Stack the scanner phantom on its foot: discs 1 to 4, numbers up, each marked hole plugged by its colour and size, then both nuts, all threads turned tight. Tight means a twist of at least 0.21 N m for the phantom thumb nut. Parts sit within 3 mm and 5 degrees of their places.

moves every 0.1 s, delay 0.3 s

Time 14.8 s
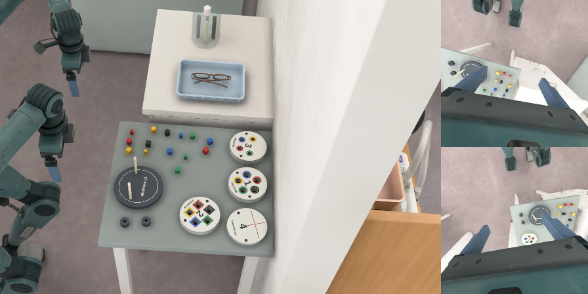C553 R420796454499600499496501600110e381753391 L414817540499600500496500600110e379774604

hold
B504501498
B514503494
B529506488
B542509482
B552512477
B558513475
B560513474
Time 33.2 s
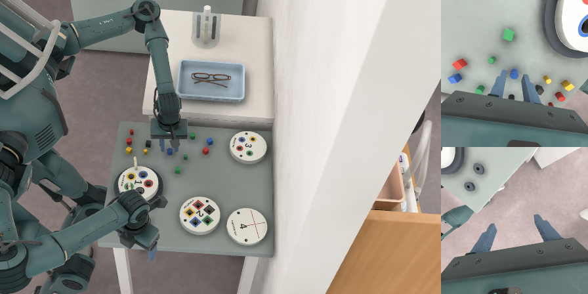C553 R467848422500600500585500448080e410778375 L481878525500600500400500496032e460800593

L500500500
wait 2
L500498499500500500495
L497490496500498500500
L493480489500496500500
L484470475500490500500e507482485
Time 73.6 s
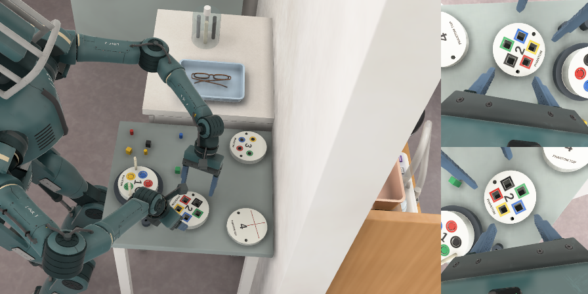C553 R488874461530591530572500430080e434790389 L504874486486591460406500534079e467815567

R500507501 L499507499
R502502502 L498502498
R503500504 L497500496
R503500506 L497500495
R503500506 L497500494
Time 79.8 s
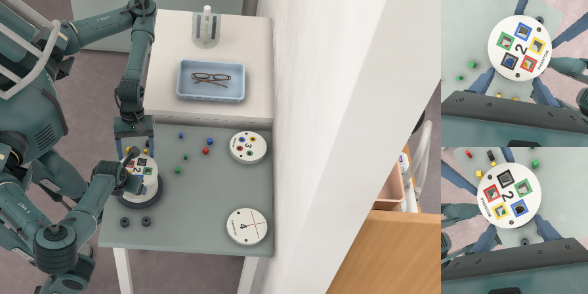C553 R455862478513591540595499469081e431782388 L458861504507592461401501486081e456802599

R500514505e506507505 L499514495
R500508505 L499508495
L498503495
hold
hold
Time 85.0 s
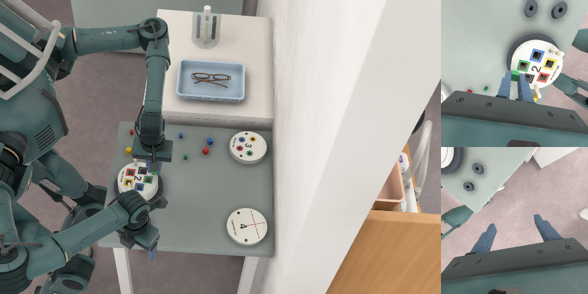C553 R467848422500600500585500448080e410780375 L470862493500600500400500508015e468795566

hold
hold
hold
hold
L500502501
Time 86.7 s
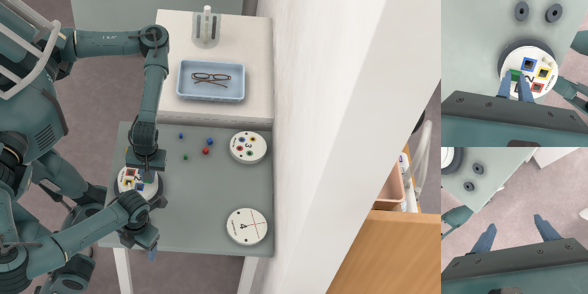C553 R467848422500600500585500448080e410780375 L467868490500600500400500509015e469799564

L500495500
L500485500
L499473508
L498463520500501500500
L496470536500502500508
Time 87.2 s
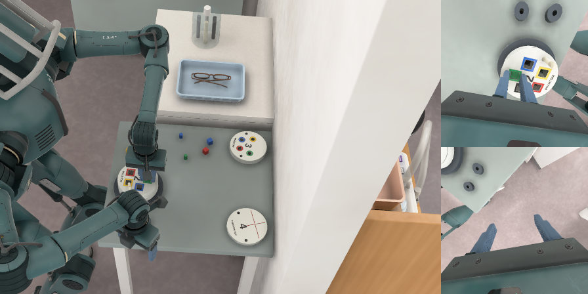C553 R467848422500600500585500448080e410780375 L467868490500600500400500509022e469798564

L495493550
L494512559500501500500
L494519561
L494524555501502501500e474510550
L495530545
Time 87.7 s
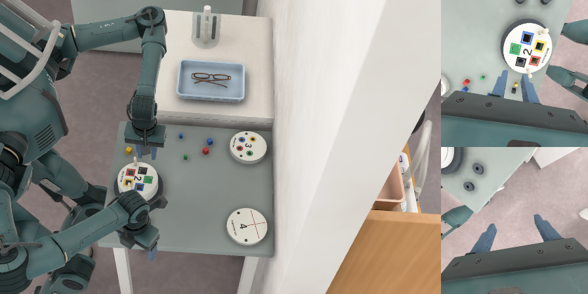C553 R467848422500600500585500448080e410780375 L466855504501600499401501511030e465792579

L496531531
L498528516500501500500
L500521505
L500513501
L500506500
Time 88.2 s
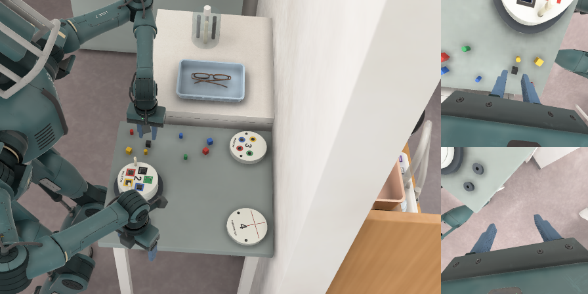C553 R467848422500600500585500448080e410779375 L464869530500600500401500513030e453799603

hold
L501501500
hold
hold
hold
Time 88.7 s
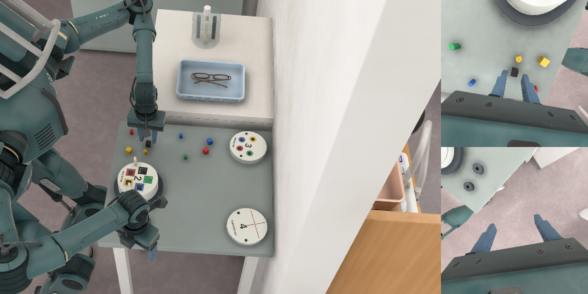C553 R467848422500600500585500448080e410779375 L463875532500600500401500514030e453802604

L500505500
L500509501
L500511501
L500510501500500500481
L500506500
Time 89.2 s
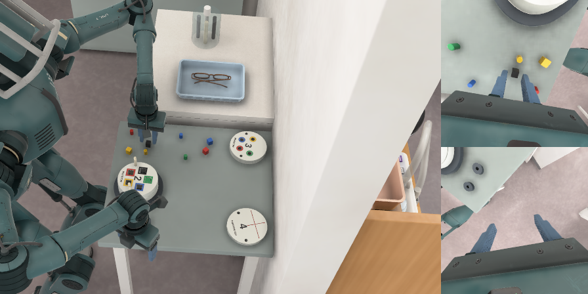C553 R467848422500600500585500448080e410779375 L464877532500600500401500514030e453802604

L500502500
hold
L500499500500501500500
L500491500501507500500
L500480500501514500495
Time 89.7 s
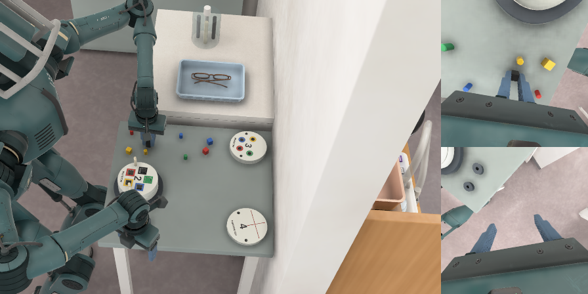C553 R467848422500600500585500448080e410779375 L464880532500600500401500514015e453804603

L500466498500526500500
L500455495500536500500e499475501
L500458486500542500500e506475489
L499469475501545501500
L499485461501545501500
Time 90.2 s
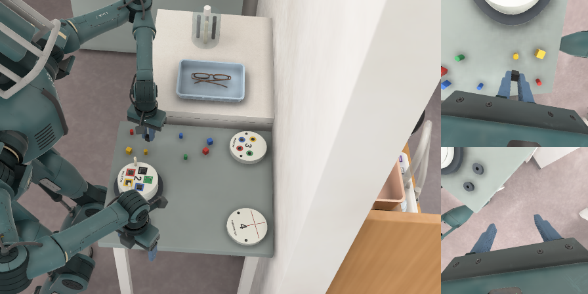C553 R467848422500600500585500448080e410779375 L464869532500600500409500542015e452800604

L499498451500544500500
L499507446500543500500
L499510447500540500500
L499510459500531500500
L499508475499520500500e507503475
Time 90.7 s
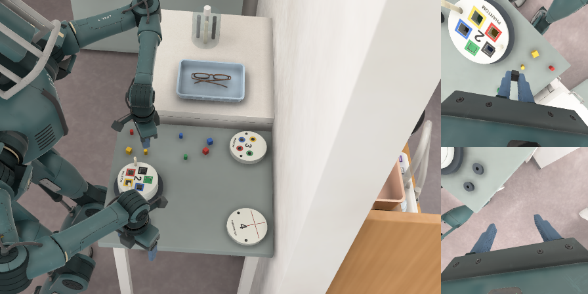C553 R467848422500600500585500448080e410779375 L463859513500600500468500595015e461793590

L500507489499510500500
L500506497
L501504500
hold
L500501500
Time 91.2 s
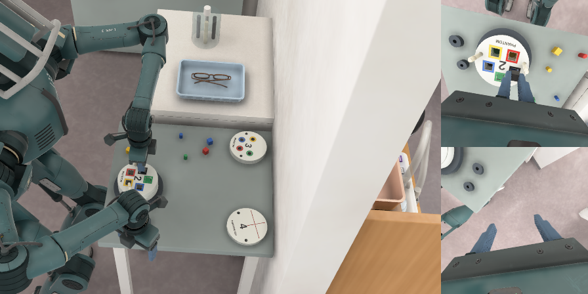C553 R467848422500600500585500448080e410779375 L462863498500600500509500600015e467795571

hold
hold
hold
L501502500
L501504499
L501506499
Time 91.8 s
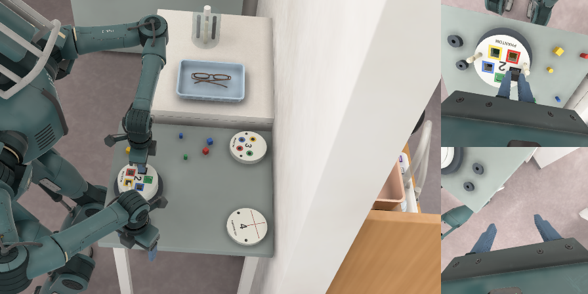C553 R467848422500600500585500448080e410779375 L462864498500600500508500600015e467796571

L501506500
L500507500
L500508500
hold
hold
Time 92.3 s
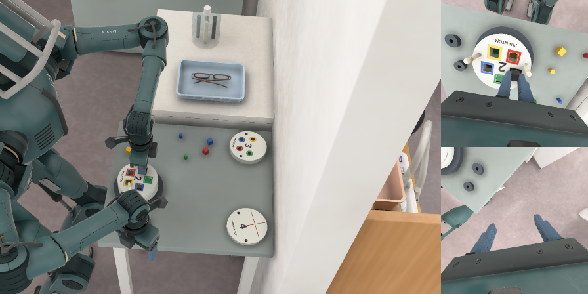C553 R467848422500600500585500448080e410779375 L463867498500600500508500600015e468797571

L500501500500500500510
L500501500500500500507
hold
hold
L501500500500499500500
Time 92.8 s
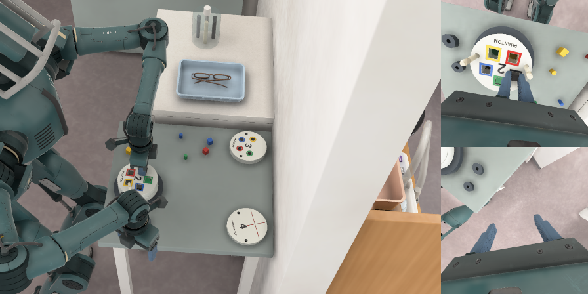C553 R467848422500600500585500448080e410779375 L463868498500600500508500600019e468798571

L504495503500495500500
L511492507500490500508
L525496517500484500500
L539504526500479500500
L547508531500476500500
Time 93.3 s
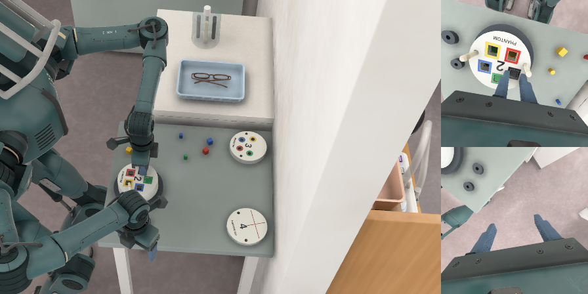C553 R467848422500600500585500448080e410779375 L464867499500600500503500600022e467798571

L549508532500476499500
L548508532500476499500
L547508533500476499500
L548508533500476500500
L544507529500477500500
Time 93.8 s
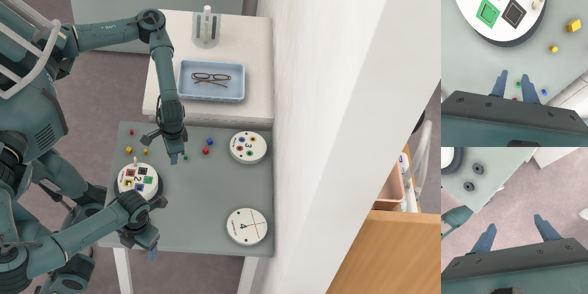C553 R467848422500600500585500448080e410779375 L486869513500600500464500593030e465799582

L534506522500482499500
L522505514500489499500
L510505506500495499500
L503505502
L500504500e500498500
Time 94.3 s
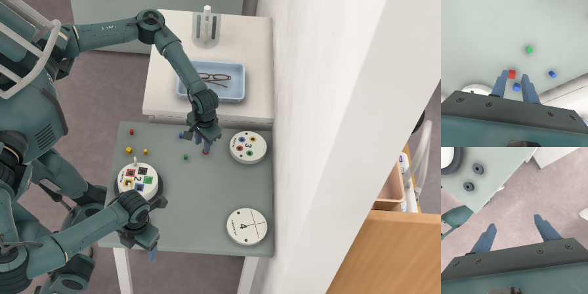C553 R467848422500600500585500448080e410779375 L508874527500600500431500572030e464802585

hold
L500500499
hold
hold
L500505500
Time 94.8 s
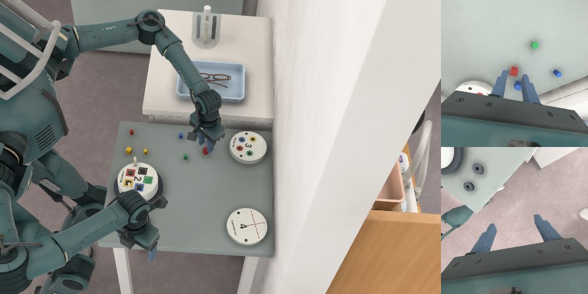C553 R467848422500600500585500448080e410780375 L510875528500600500429500571030e464803584

L500509499500499500500
L500511499
L501509499500499500481
L501506500
hold
hold
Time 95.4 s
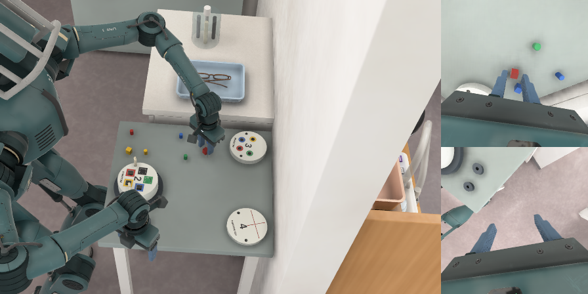C553 R467848422500600500585500448080e410780375 L510878528500600500429500570030e464804584

L499499499500499500500
L494491497500497500500
L487482493500495500495
L472475484500491500500
L458472475500488500500
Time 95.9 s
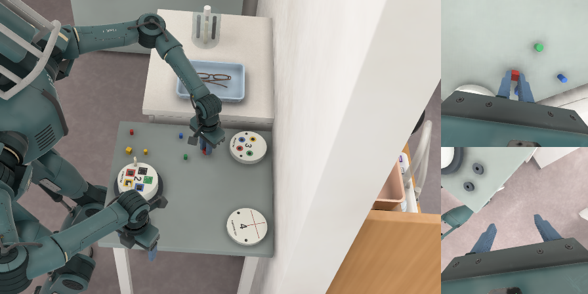C553 R467848422500600500585500448080e410780375 L510880527500600500428500569015e464805583

L450470470500486500500
L449470469500486501500
L449470470500486501500
L448470470500486501500e504480485
L447470469499486500500e504477481
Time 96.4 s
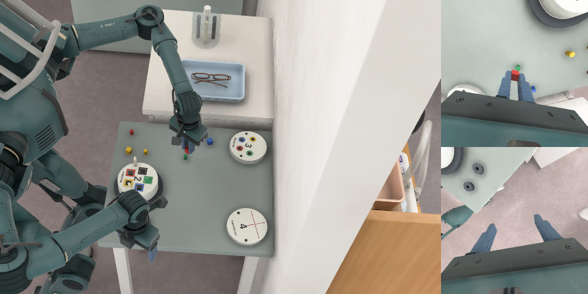C553 R467848422500600500585500448080e410780375 L493867518501600500417501555015e463798585

L449473470500486500500
L454486473500485501500
L462501477500485501500
L476517485499487501500
L488528493499489500500
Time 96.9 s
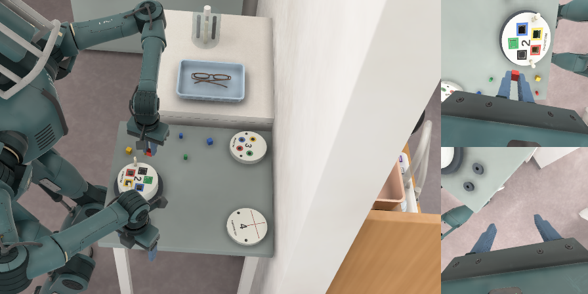C553 R467848422500600500585500448080e410779375 L465851502501600500405501532015e465787577

L496530498500492500500
L499525499500495500500
L500516499
L501509500
L501504500
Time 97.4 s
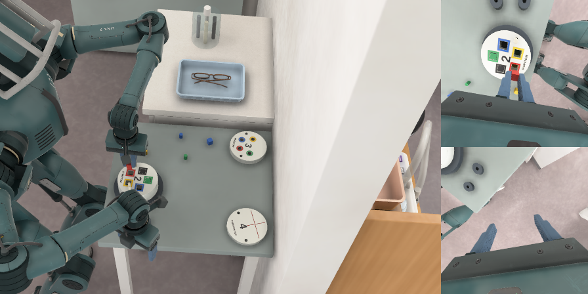C553 R467848422500600500585500448080e410779375 L454859496500600500401500511015e468791568

hold
hold
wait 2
L500502501
L500503501
L500504500
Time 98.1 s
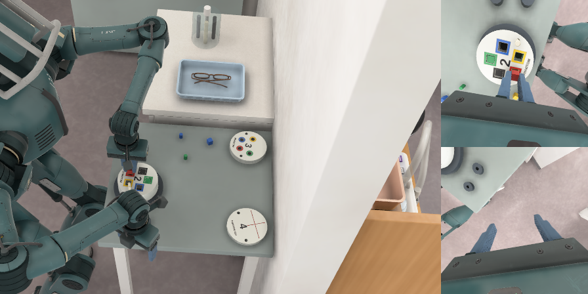C553 R467848422500600500585500448080e410779375 L454864496500600500400500509015e468793567

L500505500
L500508500
L500509500
hold
L500501500
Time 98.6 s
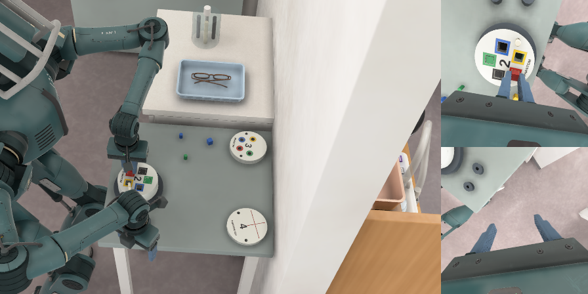C553 R467848422500600500585500448080e410779375 L454866496500600500400500509015e468794567

hold
hold
L500501500500499500510
L500501500500499500507
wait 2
L499496500500501500500
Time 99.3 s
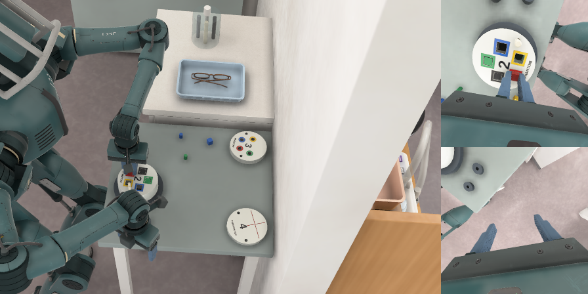C553 R467848422500600500585500448080e410779375 L454868496500600500400500509016e468796567

L499487500500502500500
L499473501500504500500
L499458502500506500500e496475507
L497461513500509500500e493476516
L494482531500511500500
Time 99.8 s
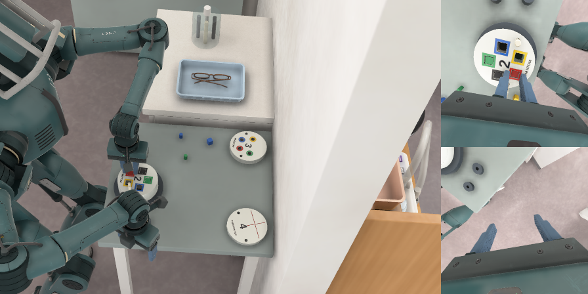C553 R467848422500600500585500448080e410779375 L454866496500600500400500509022e468794567

L492507544500512501508
L492526547500510501500
L492536543501508500500
L493539537501507500500
L495535526500506500500
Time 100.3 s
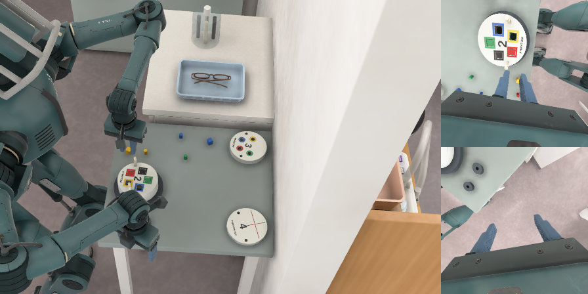C553 R467848422500600500585500448080e410779375 L452854507500600500403500526026e464788580

L497528514500505500500
L499518504
L500511501
L501506500
hold
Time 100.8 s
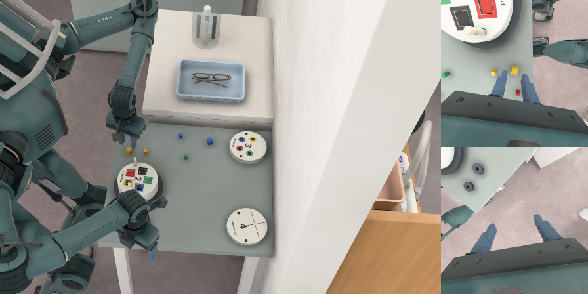C553 R467848422500600500585500448080e410779375 L449872524500600499408500538030e458799596

L500501500
hold
hold
hold
L500504500500501500500e501498499
L500508500500502500500
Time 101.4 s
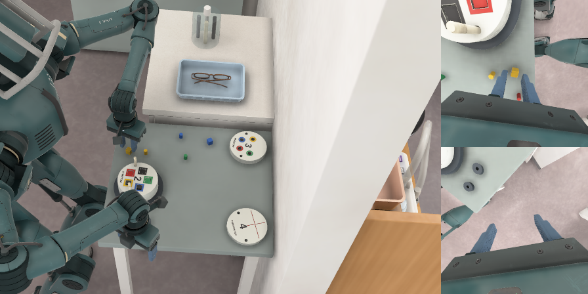C553 R467848422500600500585500448080e410779375 L449875524500600500408500539030e458801596

L500510501500503500500
L499509501500503500481
L499505500
hold
hold
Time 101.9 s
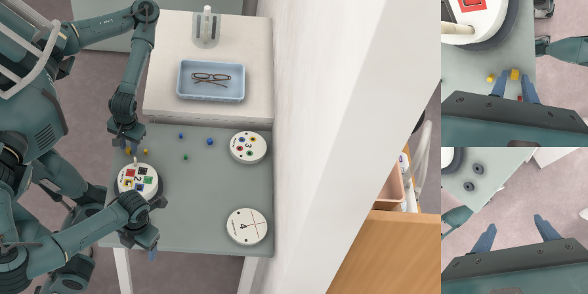C553 R467848422500600500585500448080e410779375 L449879524500600500409500542028e458801595

L500498500
L500489500500498500495
L500476499500496500500
L501458495500494500500
L502445488500491500500
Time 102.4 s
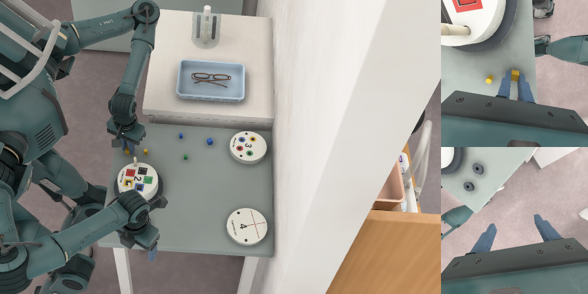C553 R467848422500600500585500448080e410779375 L448878524500600500409500542015e459802595

L503451469500489501500e512470471
L506467451501489501500e521475449
L508482438501490500500
L508494436500490500500
L506507446499491500500
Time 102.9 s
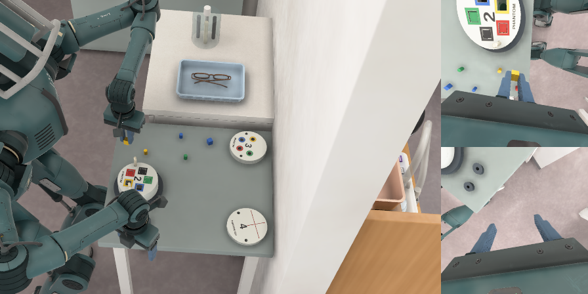C553 R467848422500600500585500448080e410779375 L450856515500600500404500528015e460790591

L505517459498492499500
L504523477499494499500
L502523491499496500500
L501517498499498500500
L500510500
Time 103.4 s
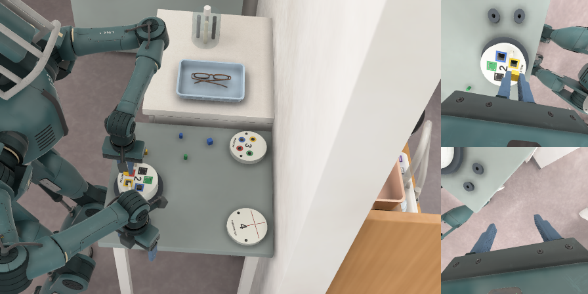C553 R467848422500600500585500448080e410780375 L452858488500600500401500512015e468789561

L500505500
hold
hold
hold
hold
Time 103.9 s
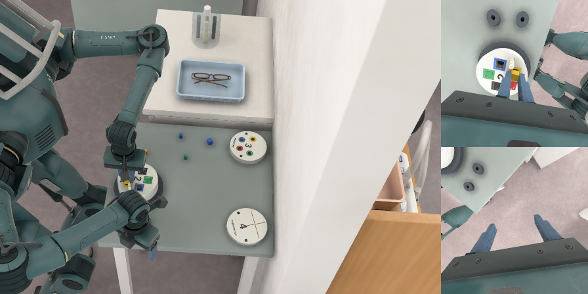C553 R467848422500600500585500448080e410780375 L453864486500600500400500509015e469793558

L500502500500499500500
L500503501
L500504501
L500505500
L501508500
L500509500
L500506500
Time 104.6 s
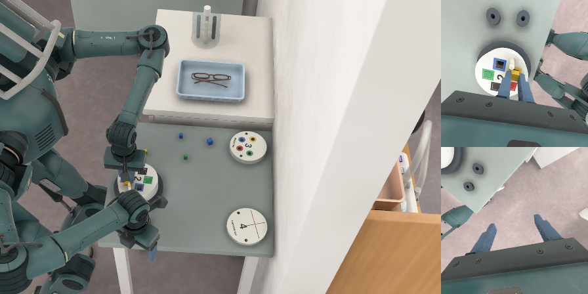C553 R467848422500600500585500448080e410780375 L453865487500600500400500508015e469794558

L500502500
hold
hold
L500501500500500500510
L500501500500500500507
hold
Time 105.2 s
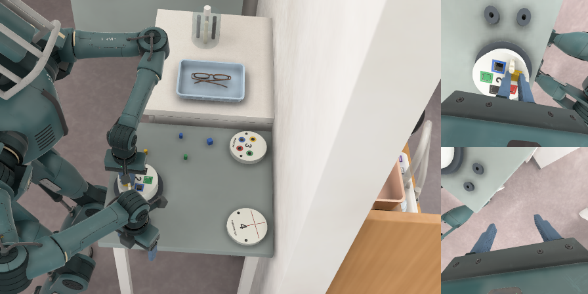C553 R467848422500600500585500448080e410780375 L453868487500600500400500508015e469795558

hold
L501494501500499500500
L503484503500496500500
L514480513500492500500
L532488528500488500500
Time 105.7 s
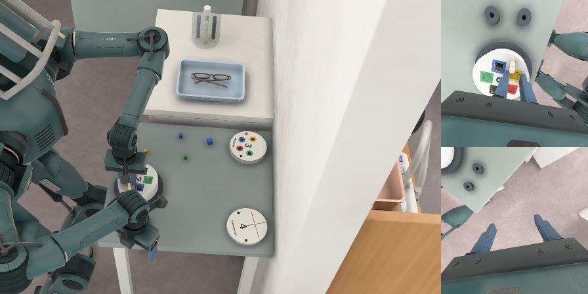C553 R467848422500600500585500448080e410780375 L453868487500600500400500508022e469795558

L545498539500486500508
L550507544500486500500e491501543
L551511545500487500500
L551512545500487500500
L550513545501487500500
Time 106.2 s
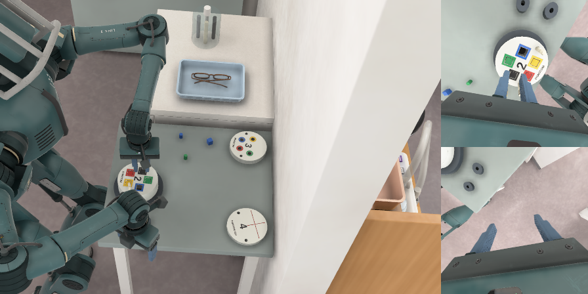C553 R467848422500600500585500448080e410780375 L465862497500600500400500492026e467793570

L551513544501488499500
L551512544500488499500
L550512544500487499500
L543510538500489499500
L531508527500492499500
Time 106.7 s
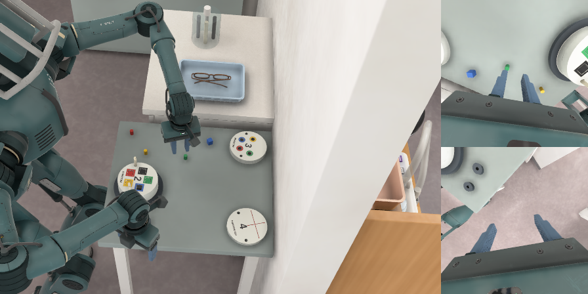C553 R467848422500600500585500448080e410780375 L493869520499600500405499468030e463796586

L519506515500495499500
L508505506
L502504500
L500503499
hold
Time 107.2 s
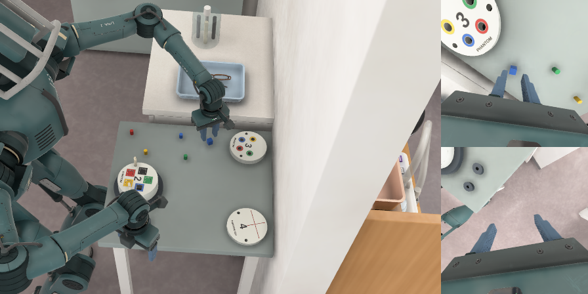C553 R467848422500600500585500448080e410780375 L513874537500600500412500452030e462801589

hold
hold
hold
L500504500
L499509500
L499512500500501501500
